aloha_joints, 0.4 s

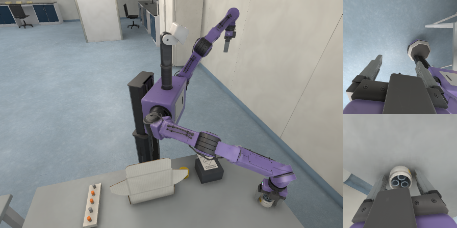R joints 103 23 38 46 -23 -81 126, 659 -312 18, 0 0 -100, -100 6 0, 79. L joints 153 -11 -80 74 84 -140 -14, 333 500 472, 0 0 -100, 0 -100 0, 94. Torso joints 675. Base. Camera 360 -870 867, -25 76 -60, 95 31 0
[2.676, -0.192, -1.397, 1.293, 1.468, -2.449, -0.246, 1.00, 1.804, 0.395, 0.664, 0.810, -0.400, -1.418, 2.191, 0.84, 0.675, 0.000, 0.000, 0.000]

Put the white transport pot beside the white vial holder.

[2.676, -0.192, -1.397, 1.293, 1.468, -2.449, -0.245, 1.00, 1.804, 0.394, 0.664, 0.809, -0.399, -1.419, 2.191, 0.53, 0.675, 0.000, 0.000, 0.000]
